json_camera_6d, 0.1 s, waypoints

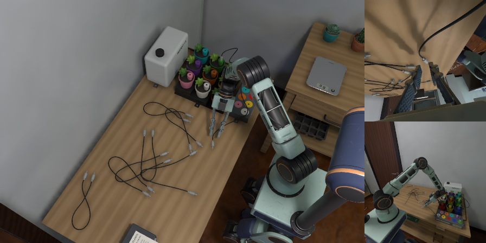R 158 48 1639, -20 91 38, 96 26 -12, 24. Base. Camera 1511, 0 -50 -87
{"arm": {"position": [0.158, 0.048, 1.639], "rotation": [0.202, -0.337, 0.920, 0.959, 0.259, -0.116], "gripper": 0.024}, "base": [0.000, 0.000, 0.000]}

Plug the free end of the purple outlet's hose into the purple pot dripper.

{"arm": {"position": [0.150, 0.048, 1.639], "rotation": [0.101, -0.410, 0.906, 0.992, 0.116, -0.058], "gripper": 0.024}, "base": [0.000, 0.000, 0.000]}
